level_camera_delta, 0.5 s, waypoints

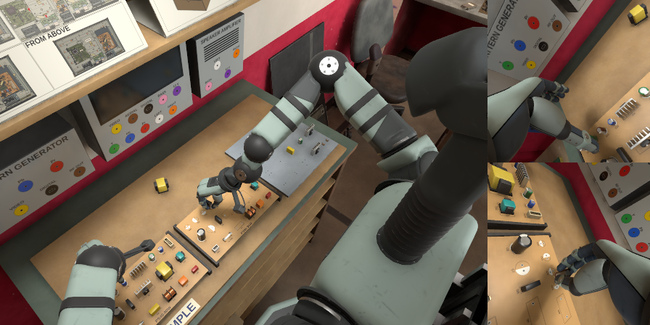R -72 815 503, -1 100 0, -98 -1 19, 4, tips 13 30 104, 20 45 105, 4 47 105, -8 35 48. L -289 748 300, 0 100 0, 75 0 -66, 81, tips 13 10 103, 18 -89 104, 3 -89 105, -11 -90 102. Base. Camera 904, 2 78 63, 100 -3 0

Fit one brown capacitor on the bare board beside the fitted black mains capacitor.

R436525460500500501496t500514495i498493497m500492496r499501499 L500500500500500500500 B500500500
